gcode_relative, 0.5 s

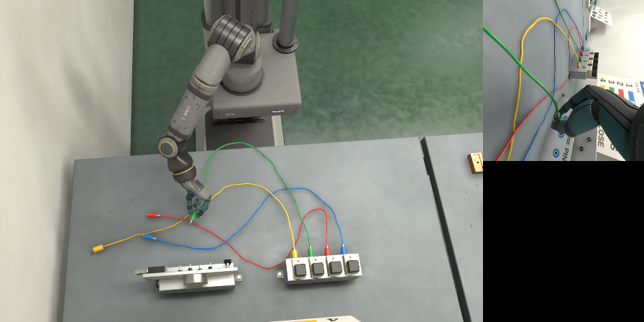R 516 -163 76, 58 -31 -76, 45 89 -1, 4, tips 13 27 104, 14 50 106, 5 38 53. Base. Camera 853 -57 1282, -37 3 -93, 7 100 0

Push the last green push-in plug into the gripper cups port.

G91 G1 X70.8 Y51.0 Z-14.6 A0.3 B0.4 C20.7 S0.0
M100 (thumb) 0.8 4.3 -1.8
M100 (index) 0.9 -3.8 -2.2
